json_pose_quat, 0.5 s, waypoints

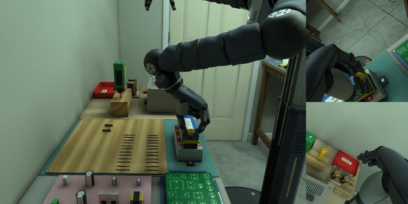R 485 -155 437, 0 0 -100, 100 0 0, 96, tips 15 -12 123, 21 106 124, 4 106 125, -13 107 122, -28 104 102. L 371 372 100, 0 0 -100, 100 -2 0, 18, tips 16 -29 125, 24 -61 125, 7 -63 125, -10 -43 56, -22 -42 51. Base. Camera 443 1026 430, 6 -93 -35, -100 -6 1
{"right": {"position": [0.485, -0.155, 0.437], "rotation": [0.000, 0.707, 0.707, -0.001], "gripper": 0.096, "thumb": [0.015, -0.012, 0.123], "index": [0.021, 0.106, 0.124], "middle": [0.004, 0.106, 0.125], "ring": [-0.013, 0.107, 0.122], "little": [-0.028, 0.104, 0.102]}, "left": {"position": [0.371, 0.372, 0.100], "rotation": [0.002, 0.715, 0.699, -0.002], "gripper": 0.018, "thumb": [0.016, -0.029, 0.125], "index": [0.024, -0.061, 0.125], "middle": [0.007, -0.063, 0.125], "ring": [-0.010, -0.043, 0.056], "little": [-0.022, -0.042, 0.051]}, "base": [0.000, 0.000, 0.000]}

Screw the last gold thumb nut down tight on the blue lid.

{"right": {"position": [0.484, -0.155, 0.437], "rotation": [0.002, 0.707, 0.707, 0.001]}, "left": {"position": [0.370, 0.369, 0.100], "rotation": [-0.004, 0.709, 0.705, 0.000], "gripper": 0.026, "thumb": [0.016, -0.024, 0.125], "index": [0.024, -0.066, 0.126], "middle": [0.007, -0.067, 0.126], "ring": [-0.010, -0.042, 0.056], "little": [-0.021, -0.041, 0.051]}}
